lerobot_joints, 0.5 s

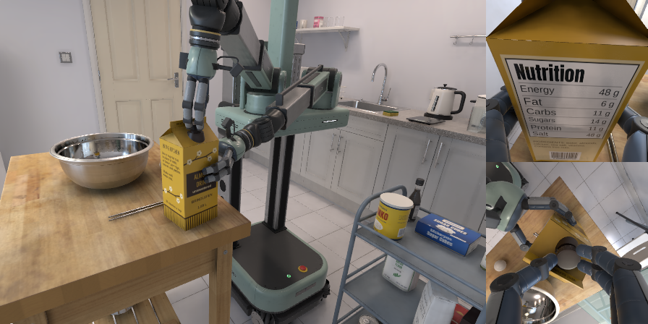R joints 49 108 215 -6 -107 -12, 434 -644 249, -6 -9 -99, 79 -62 0, 24, tips 0 -21 145, 12 20 146, -12 21 147. L joints -62 80 240 76 -17 10, 405 -638 129, 19 -95 -23, -98 -20 0, 88, tips 0 54 146, 12 -51 147, -12 -51 147. Torso joints 684. Camera 985 -902 386, -77 53 -36, 55 83 5
{"right_j1.pos": 48.5, "right_j2.pos": 108.2, "right_j3.pos": 214.9, "right_j4.pos": -6.2, "right_j5.pos": -106.7, "right_j6.pos": -12.2, "right_grip.pos": 19, "right_thumb_x.pos": 0.0, "right_thumb_y.pos": -20.7, "right_thumb_z.pos": 144.7, "right_index_x.pos": 11.5, "right_index_y.pos": 19.6, "right_index_z.pos": 146.0, "right_middle_x.pos": -11.5, "right_middle_y.pos": 20.8, "right_middle_z.pos": 146.6, "left_j1.pos": -61.7, "left_j2.pos": 80.5, "left_j3.pos": 240.0, "left_j4.pos": 76.5, "left_j5.pos": -16.8, "left_j6.pos": 10.2, "left_grip.pos": 70, "left_thumb_x.pos": 0.0, "left_thumb_y.pos": 53.7, "left_thumb_z.pos": 145.8, "left_index_x.pos": 11.5, "left_index_y.pos": -51.3, "left_index_z.pos": 146.6, "left_middle_x.pos": -11.5, "left_middle_y.pos": -51.2, "left_middle_z.pos": 146.7, "t1.pos": 684.4}

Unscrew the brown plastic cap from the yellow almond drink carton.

{"right_j1.pos": 48.4, "right_j2.pos": 108.2, "right_j3.pos": 216.6, "right_j4.pos": -6.3, "right_j5.pos": -107.0, "right_j6.pos": -9.0, "right_grip.pos": 25, "right_thumb_x.pos": 0.0, "right_thumb_y.pos": -25.1, "right_thumb_z.pos": 145.0, "right_index_x.pos": 11.5, "right_index_y.pos": 24.0, "right_index_z.pos": 146.2, "right_middle_x.pos": -11.5, "right_middle_y.pos": 24.8, "right_middle_z.pos": 146.8, "left_j1.pos": -61.6, "left_j2.pos": 80.4, "left_j3.pos": 239.7, "left_j4.pos": 76.4, "left_j5.pos": -16.9, "left_j6.pos": 10.2, "left_grip.pos": 58, "left_thumb_x.pos": 0.0, "left_thumb_y.pos": 19.4, "left_thumb_z.pos": 142.3, "left_index_x.pos": 11.5, "left_index_y.pos": -21.4, "left_index_z.pos": 144.0, "left_middle_x.pos": -11.5, "left_middle_y.pos": -21.4, "left_middle_z.pos": 144.0, "t1.pos": 684.2}
